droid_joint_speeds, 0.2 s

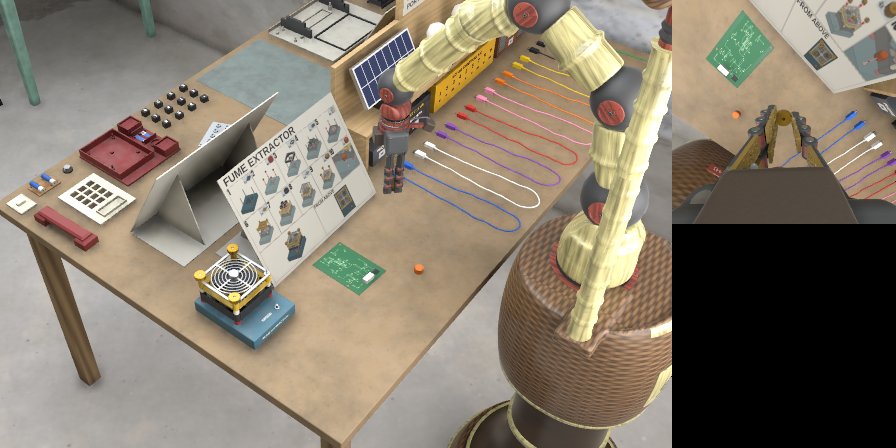R joints -2 9 36 96 -1 38 -44, 548 14 973, 0 -1 -100, 73 -68 1, 22. Torso joints 274. Base. Camera -287 1284 2323, 44 -56 -70, -79 -62 0

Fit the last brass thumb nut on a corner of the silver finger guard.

[-0.40, 0.09, -0.08, -0.15, 0.01, 0.13, -0.38, 0.92, 0.000, 0.000, 0.000, 0.00]
